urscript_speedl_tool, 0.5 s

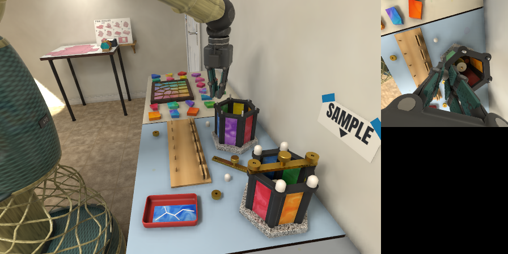R 77 288 681, -1 100 -1, 92 0 -39, 13. Camera 480, -3 53 85, 100 5 0

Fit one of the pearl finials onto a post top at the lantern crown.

speedl(in_tool([0.002, 0.000, 0.053, 0.00, 0.00, 0.00]), a=5)
rq_move(240)
